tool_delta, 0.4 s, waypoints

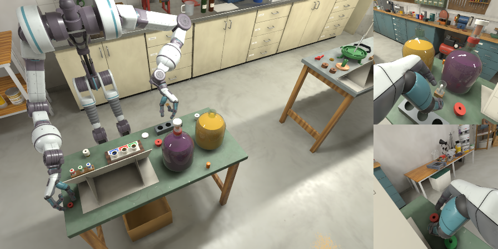R -608 1161 505, 62 70 -37, -51 0 -86, 24, tips 21 27 153, 22 89 155, 9 54 93. L -111 1023 1020, -19 77 -61, -95 1 30, 23, tips 21 -27 154, 22 -88 155, 8 -54 93. Base. Camera 1185, 1 74 68, 100 -1 0

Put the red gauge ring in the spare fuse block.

R497500509500500500499t499501500i500499500m499500500 L500500500500500500501t500500500i500500500m500500500 B500500500
